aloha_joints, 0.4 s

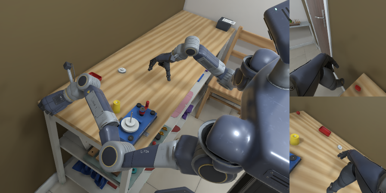R joints 64 55 -66 115 40 -92 33, 480 -270 156, 0 0 -100, 100 -8 0, 96, tips 15 -12 123, 23 106 124, 6 106 125, -10 40 66, -21 39 60. L joints 10 59 -48 53 -4 -76 116, 742 201 106, 56 -16 -81, -26 -97 1, 23, tips 15 -20 125, 15 -73 125, 6 -44 74, -10 -41 66, -21 -39 59. Torso joints 554. Base. Camera 118 602 820, 32 -67 -66, -83 -54 15
[0.179, 1.032, -0.836, 0.925, -0.075, -1.333, 2.026, 0.24, 0.015, -0.020, 0.125, 0.015, -0.073, 0.125, 0.006, -0.044, 0.074, -0.010, -0.041, 0.066, -0.021, -0.039, 0.059, 1.110, 0.963, -1.160, 2.004, 0.697, -1.612, 0.580, 1.00, 0.015, -0.012, 0.123, 0.023, 0.106, 0.124, 0.006, 0.106, 0.125, -0.010, 0.040, 0.066, -0.021, 0.039, 0.060, 0.554, 0.000, 0.000, 0.000]

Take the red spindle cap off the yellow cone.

[0.187, 1.028, -0.836, 0.935, -0.075, -1.335, 2.024, 0.24, 0.015, -0.020, 0.125, 0.015, -0.073, 0.125, 0.006, -0.044, 0.074, -0.010, -0.040, 0.066, -0.021, -0.039, 0.059, 1.106, 0.964, -1.160, 2.011, 0.695, -1.618, 0.588, 1.00, 0.015, -0.012, 0.123, 0.023, 0.106, 0.124, 0.006, 0.106, 0.125, -0.010, 0.041, 0.066, -0.021, 0.039, 0.060, 0.554, 0.006, -0.013, -0.055]
